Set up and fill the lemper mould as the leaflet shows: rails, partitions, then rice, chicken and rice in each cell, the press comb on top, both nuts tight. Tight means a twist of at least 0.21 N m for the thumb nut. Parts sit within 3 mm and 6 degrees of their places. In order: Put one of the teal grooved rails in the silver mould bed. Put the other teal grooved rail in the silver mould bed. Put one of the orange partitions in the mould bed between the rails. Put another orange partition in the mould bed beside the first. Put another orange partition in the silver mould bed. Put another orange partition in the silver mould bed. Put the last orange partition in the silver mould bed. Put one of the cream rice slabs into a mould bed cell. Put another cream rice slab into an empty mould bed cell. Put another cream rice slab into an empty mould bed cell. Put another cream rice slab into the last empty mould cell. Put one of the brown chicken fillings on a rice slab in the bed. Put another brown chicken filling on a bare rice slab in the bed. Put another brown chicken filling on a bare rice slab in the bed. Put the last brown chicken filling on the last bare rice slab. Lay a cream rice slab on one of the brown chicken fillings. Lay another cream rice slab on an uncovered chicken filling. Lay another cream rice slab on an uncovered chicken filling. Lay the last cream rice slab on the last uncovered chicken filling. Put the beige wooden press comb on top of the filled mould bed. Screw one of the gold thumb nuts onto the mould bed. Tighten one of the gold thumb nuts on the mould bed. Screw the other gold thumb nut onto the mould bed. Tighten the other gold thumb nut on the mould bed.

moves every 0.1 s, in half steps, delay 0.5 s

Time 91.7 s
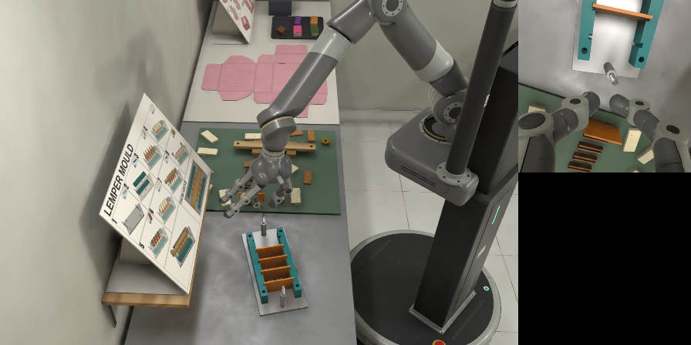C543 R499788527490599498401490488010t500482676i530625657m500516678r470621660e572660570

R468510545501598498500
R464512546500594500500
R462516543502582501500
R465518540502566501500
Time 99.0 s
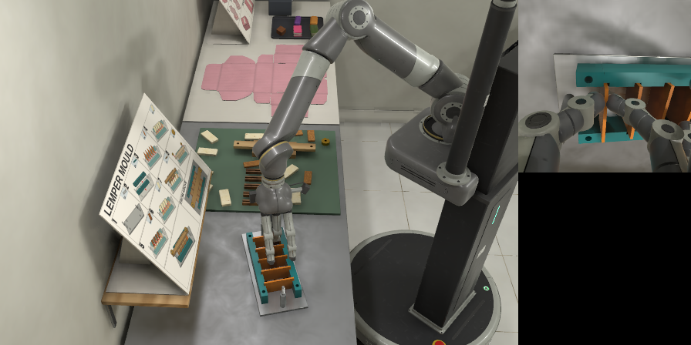C543 R504804509500599487519487403000t500488676i530601674m500511678r470604673e555678580

R500494500t500497500m500503500
R500490500t500497500m500504500
R500486500t500496500m500504500
R502482501i500511494m500502500r500509494
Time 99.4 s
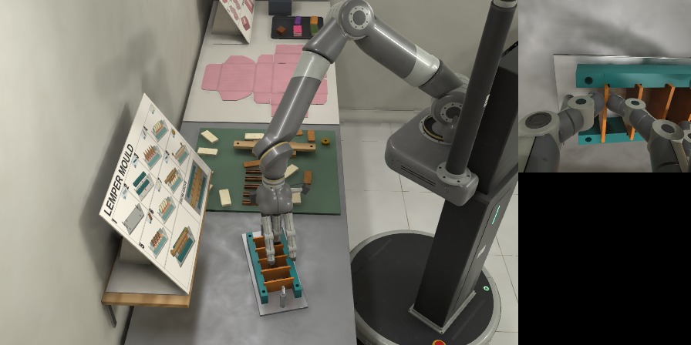C543 R504804510500599487519487403000t500488676i530601674m500511678r470604673e555678580

R503480505i500516490r500513491
R508482521i500514490r500517488
R517484542502502499500i500507494r500513490
R525488570504508499500i500506495r500509493
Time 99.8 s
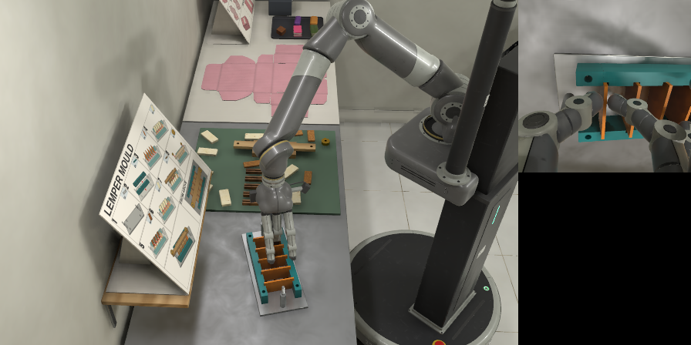C543 R504802509500599487519487403008t500485676i530601674m500515678r470604673e556676581

R535494587504512499500i500506495
R538498597507514498500r500502498
R540500599509516498500i500506495r500501499
R538504599509516498500r500502498
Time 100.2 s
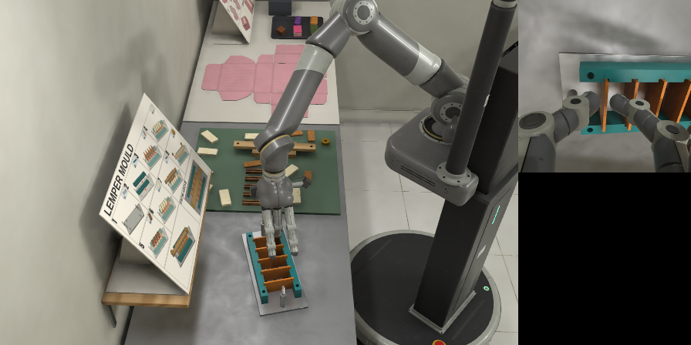C543 R506798514500599487519488403010t500483676i530613667m500516678r470620661e559673584

R538506597509516498500r500503497
R531510586507512498500i500505496
R526512568505508497500i500505496
R518514547i500505496r500504496
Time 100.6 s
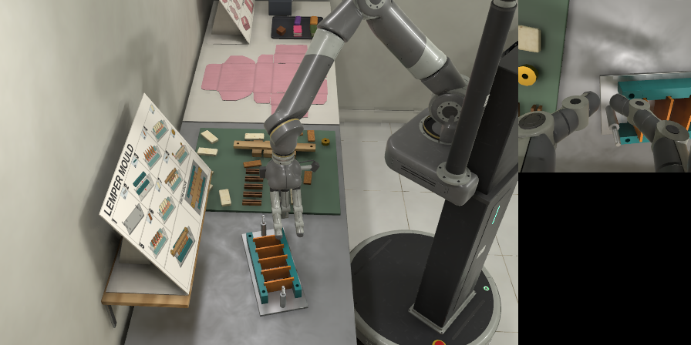C543 R512797532499600491510491401010t500483676i530615666m500516678r470622659e570664591

R511514528502502499500i500505495
R505508512i500504496
Ri500504496
R500500500
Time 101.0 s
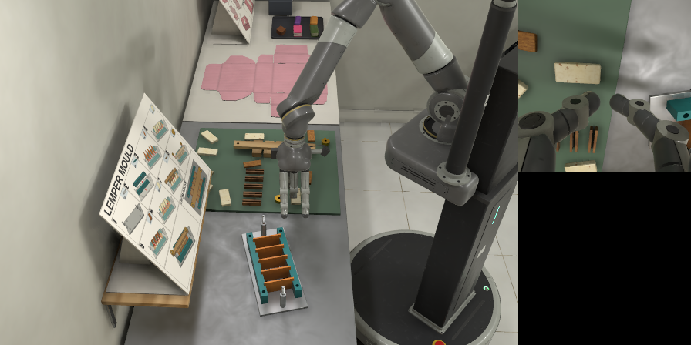C543 R521799553499600497499496400010t500482676i530619662m500516678r470622660e577659596

hold
R500504500t500496500m500503500
R499516502t500488500m500511500
R499530504500498500500t500480500i500505496m500519500
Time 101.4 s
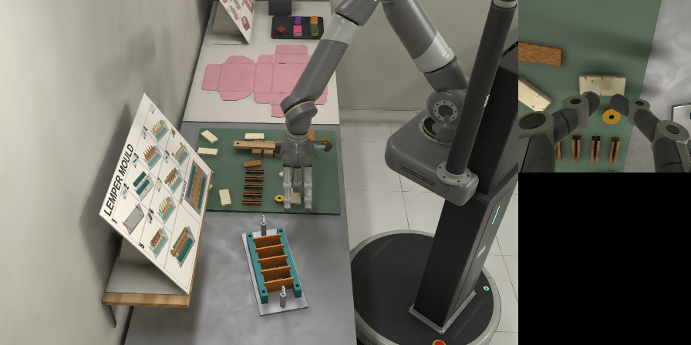C543 R522801557500600497498497400010t500482676i530620661m500516678r470622659e578659597

R499536504t500474500m500525500
R499536502t500475500m500524500
R500530500t500483499i500501499
R501522498t500490499
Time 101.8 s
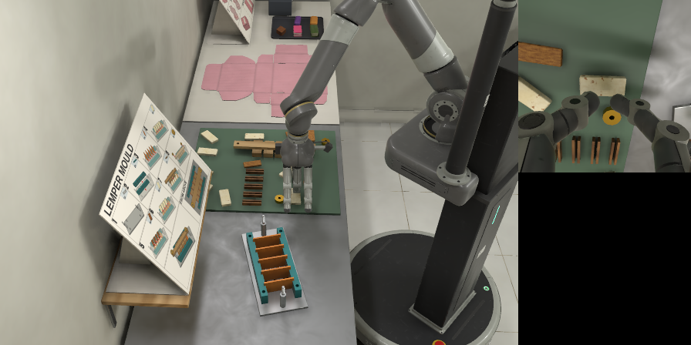C543 R522803557500600498498498400017t500479676i530621660m500519678r470622659e576660597

R502510501
hold
hold
hold
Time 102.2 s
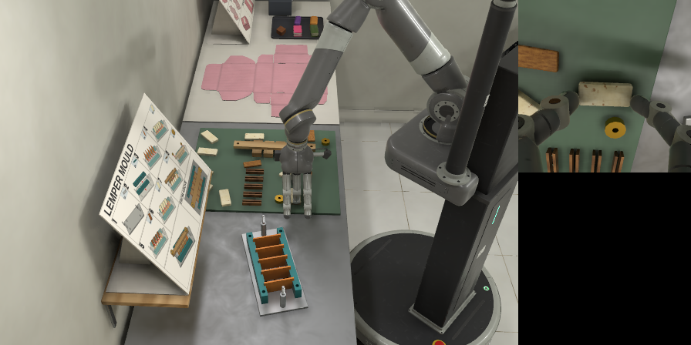C543 R522810558500600497499497400069t500453677i530625656m500546679r470622659e571664597

Rt500505500m500495500r500503497
hold
Rm500495500
Rt500505500m500495500r500503497
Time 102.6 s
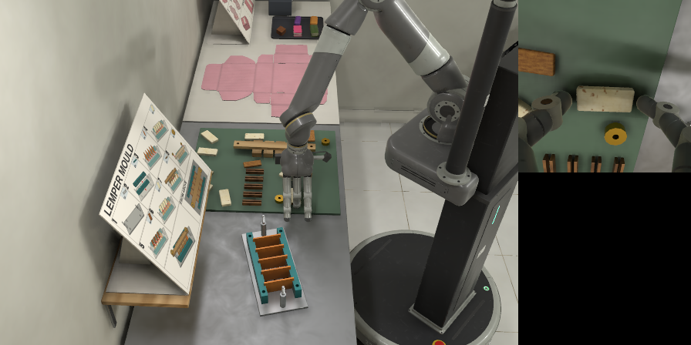C543 R522812558500600498499498400076t500450676i530625656m500548678r470622659e571665597

Rt500505500m500495500
Rt500505500m500495500
Rt500501500m500498499
Rt500504500i500497503m500494499r500502498
Rt500505499i500493506m500492498r500498502
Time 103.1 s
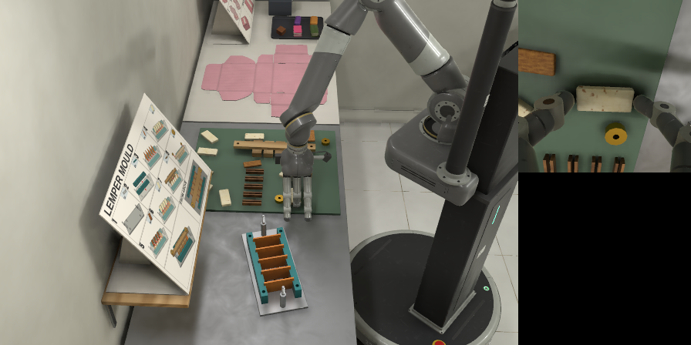C543 R522812558500600498499498400067t500453676i530625656m500544678r470621660e571665597

Rt500506499i500493506m500492499r500495504
R500500500i500492506r500494504
R500498500i500492506r500494504
R500490500i500492506m500492499r500494504
R500480500i500492505r500492505
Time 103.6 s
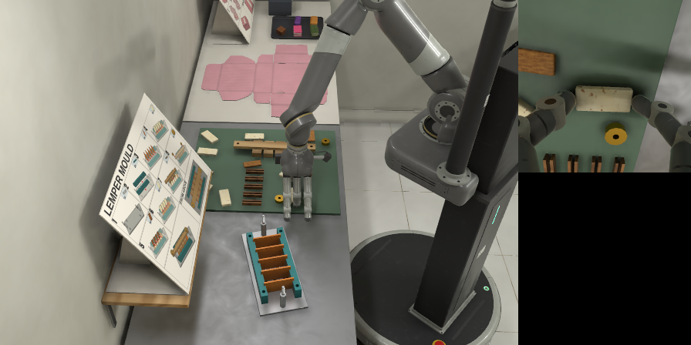C543 R522812558500600498499498400064t500454676i530624658m500541678r470620661e571665597

R498470491500502500500i500492505r500492505
R494458471500506500500
R488452442500516500500i500493504m500493499r500494503
R484456414500532500500
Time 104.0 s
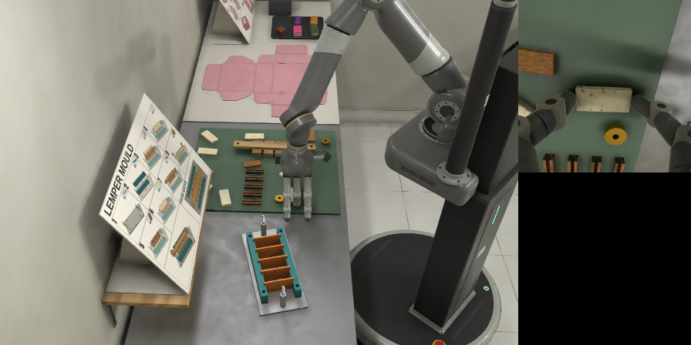C543 R522811558500600498499498400062t500455676i530614665m500540678r470613666e571664597

R480466392500546500500
R477476381501558498500
R477484379500564500500e469516426
R477492379500570500500e473520423
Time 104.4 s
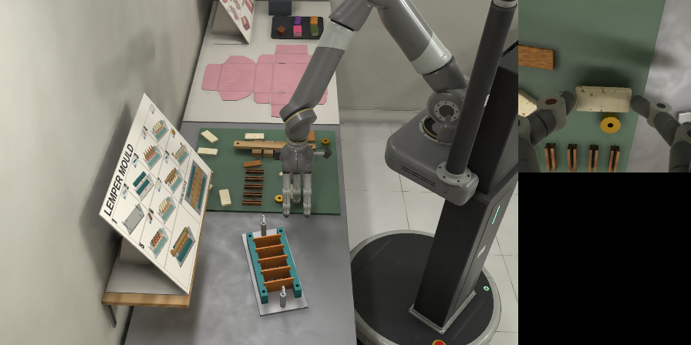C543 R521804553500600498495498400062t500455676i530606671m500540678r470605671e575661593

R477496379498572501500e475522415
R478498377499572502500e477526414
R477500379499568502500e478532412
R477502379499562502500
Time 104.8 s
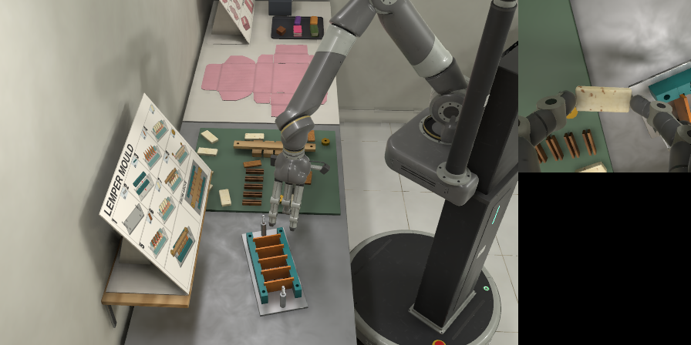C543 R516796526499600498453498412062t500455676i530601673m500540678r470601673e570662578

R479502387499552502500
R482502405499538502500
R485502429498524501500
R491502452498512501500
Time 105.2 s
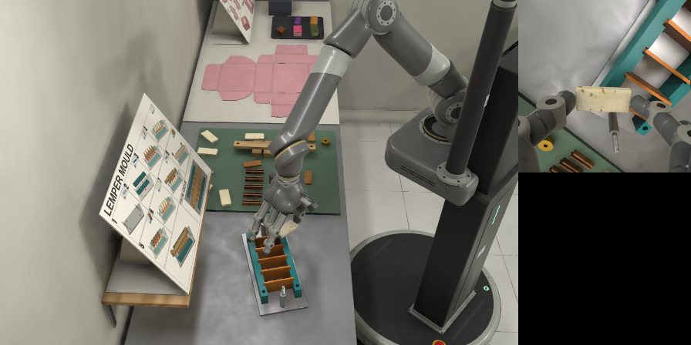C543 R511796502499600499417498444062t500455676i530601673m500540678r470601673e564668559

R493504473
R497502489
hold
R501498502
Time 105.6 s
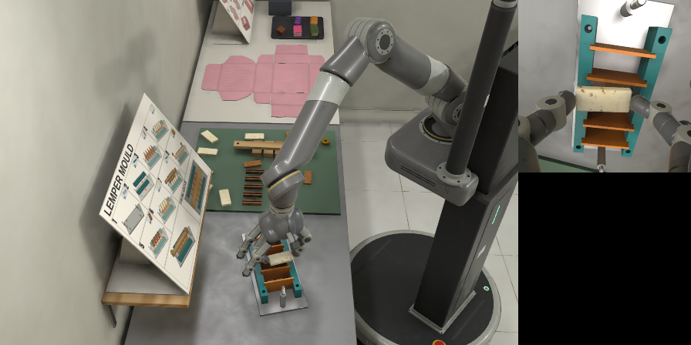C543 R506797478498600500402499479062t500455676i530601673m500540678r470601673e561676543

hold
R500504500
R498512499
R498520499
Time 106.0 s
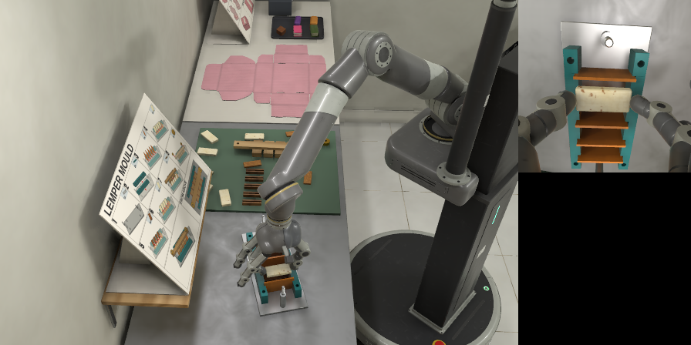C543 R505797474498600500402498480062t500455676i530601673m500540678r470601673e561678540

R500526500
R502522501
R502510501
hold
